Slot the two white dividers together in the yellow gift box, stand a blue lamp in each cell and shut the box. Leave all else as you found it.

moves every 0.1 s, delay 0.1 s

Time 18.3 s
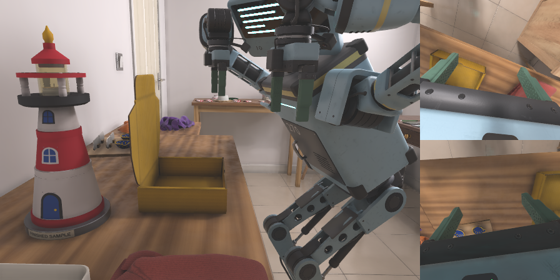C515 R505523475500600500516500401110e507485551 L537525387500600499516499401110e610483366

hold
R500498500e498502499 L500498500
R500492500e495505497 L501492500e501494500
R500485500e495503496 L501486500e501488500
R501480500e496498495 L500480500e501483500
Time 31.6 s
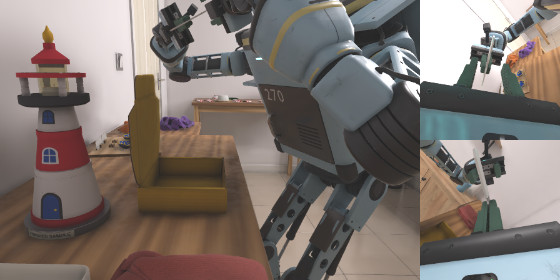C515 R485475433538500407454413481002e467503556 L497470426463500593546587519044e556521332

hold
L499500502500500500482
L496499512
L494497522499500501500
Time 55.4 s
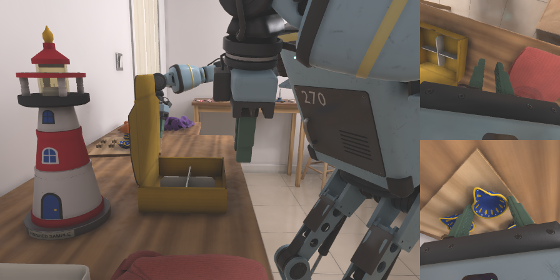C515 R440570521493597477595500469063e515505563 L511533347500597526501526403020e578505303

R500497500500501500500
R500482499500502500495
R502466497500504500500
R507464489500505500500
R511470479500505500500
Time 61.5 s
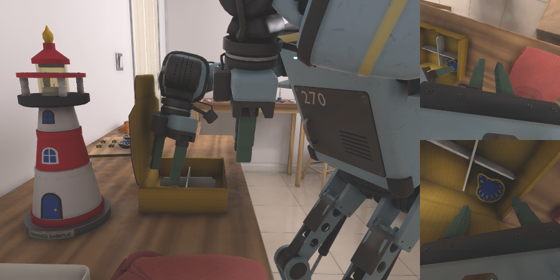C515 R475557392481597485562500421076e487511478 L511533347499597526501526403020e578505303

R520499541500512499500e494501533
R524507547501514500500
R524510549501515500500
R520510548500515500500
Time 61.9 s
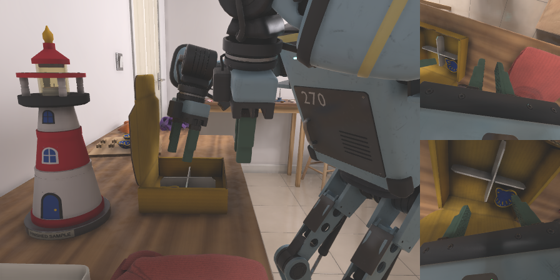C515 R483554408479597488548500412076e484510491 L511533347500597526501526403020e578505303

R515509547500515500500
R507507546501515499500
R498506544501515499500e505500538
R489504542500515500500
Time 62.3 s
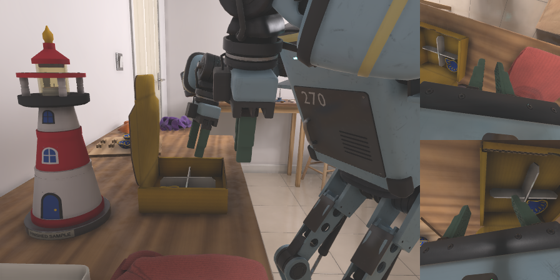C515 R489557429476597493527500404076e486515508 L511533347499597526501526403020e578505303

R481502540500515500500
R474501538500515499500
R467500536500515500500
R461499535501514500500
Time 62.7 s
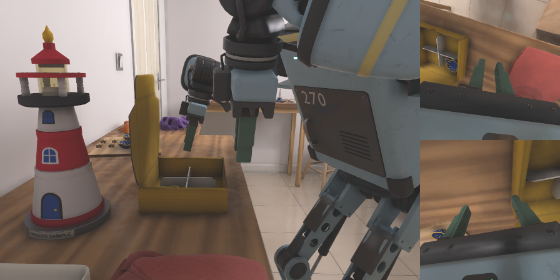C515 R479558449476597499501499400076e490513528 L511533347499597526501526403020e578505303

R457498535501514500500e508490523
R456497534500515500500
R456497534500515500500
R457497534500515500500
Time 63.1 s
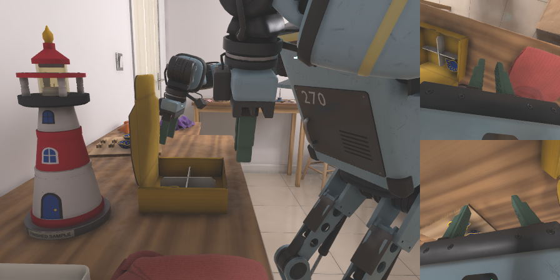C515 R463557462476597504482500402076e493510535 L511533347499597526501526403020e578504303

R457497534500515501500
R456497534500514501500
R456498534500514500500e499493501
R457497534500515500500
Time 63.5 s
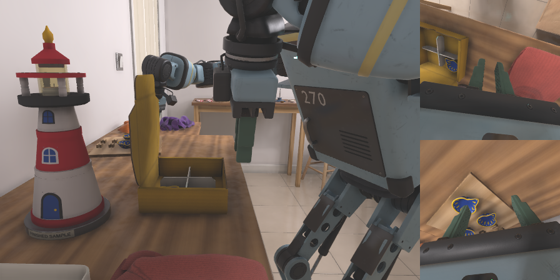C515 R443556477478597509460500408076e494509538 L511533347499597526501526403020e578505303

R460501531500515501500
R467512525500515501500
R478517517501512500500
R490511508501506500500
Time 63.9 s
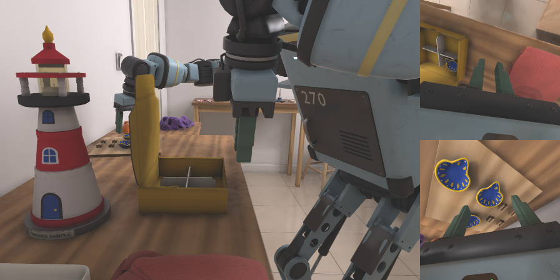C515 R425559492481597514438500422076e492508535 L511533347499597526501526403020e578505303

R498503501
R500500500500500501500
hold
R500505499
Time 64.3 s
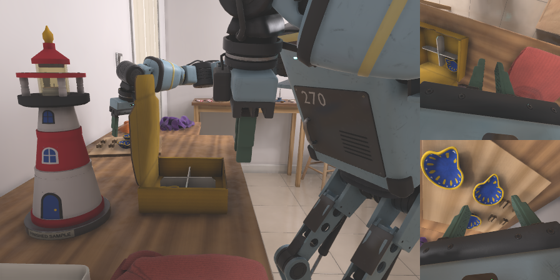C515 R423560493481597515436500423076e492509534 L511533347499597526501526403020e578505303

R500515499500499500500
R500522499500498500500
R500521499500498500500
R500515500
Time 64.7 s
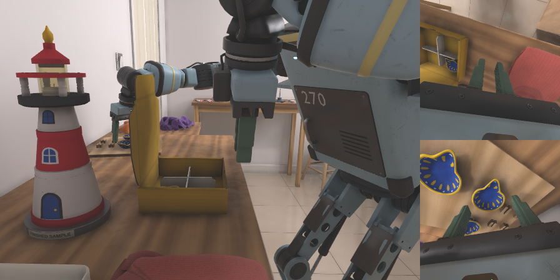C515 R423566492481597515437500423076e492511534 L511533347500597526501526403020e578505303

R500507500
hold
hold
R500500500500500500483
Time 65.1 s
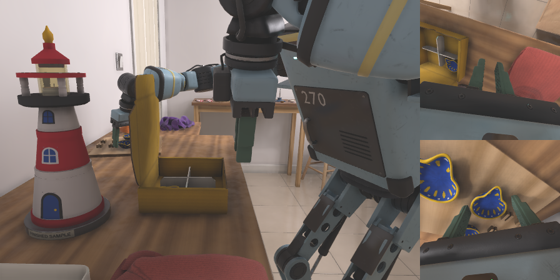C515 R423570492481597515437500422076e493513534 L511533347499597526501526403020e578505303

hold
hold
hold
R501493500
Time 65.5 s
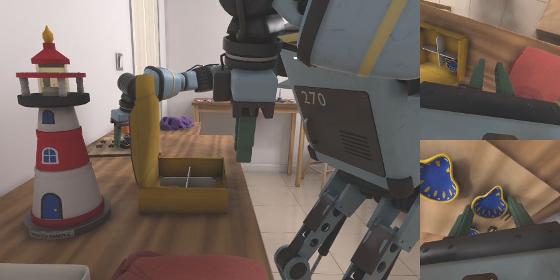C515 R423570492481597515437500422063e493513534 L511533347500597526501526403020e578505303

R501476499500500500495e499488503
R506464498e499483506
R517466494
R529476489
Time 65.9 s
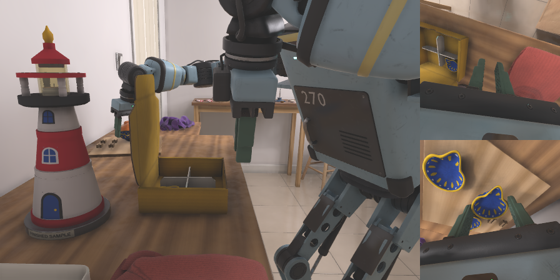C515 R425559492481597515437500422063e493508535 L511533347500597526501526403020e578505303

R539483486
R547489484
R550491482
R549491481
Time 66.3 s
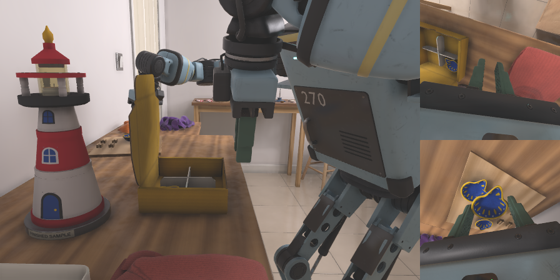C515 R443552485480597515438499422063e495507541 L511533347500597526501526403020e578505303

R547492479e500498500
R543494476e496499494
R537496472e492498487
R532499468e487491480
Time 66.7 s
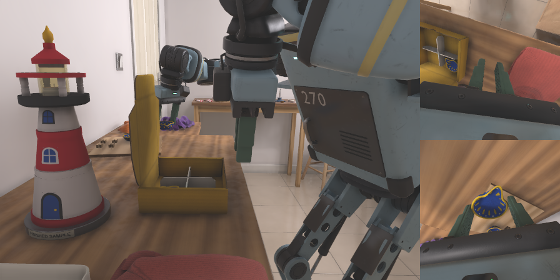C515 R463549476481597515437500422063e496506542 L511533347500597526501526403020e578505303

R525500464e484486474
R520502461e483486468
R514503457e483489462
R509506454e484493455
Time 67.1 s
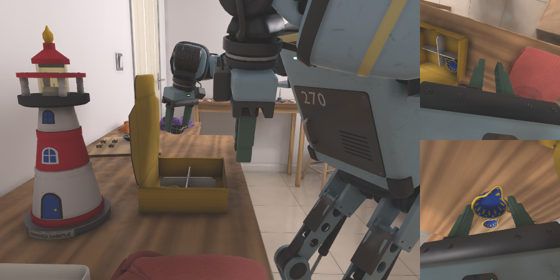C515 R474549460481597515437500422063e489502531 L511533347499597526501526403020e578505303

R504508451e487495452
R501509448e490497449
R499509447e493502448
R499510446e497506447
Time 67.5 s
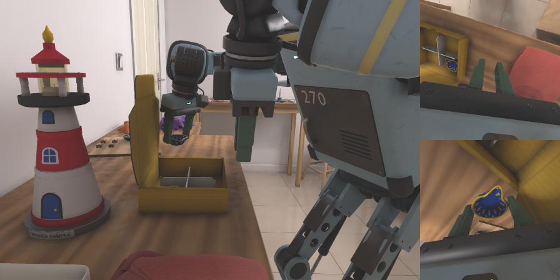C515 R475553438481597516437500422063e484499510 L511533347499597526501526403020e578504303

R499509447e501505448
R499508456e503504457
R499505477
hold
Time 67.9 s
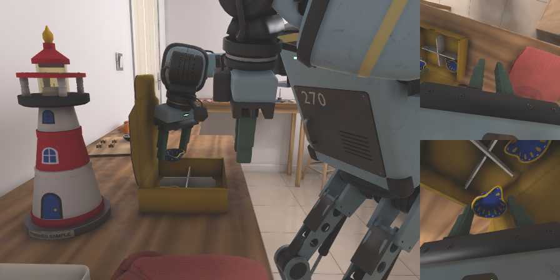C515 R475557417481597516437501422063e484501487 L511534347500597526501526403020e578505303

hold
R500500501500501500500
hold
hold
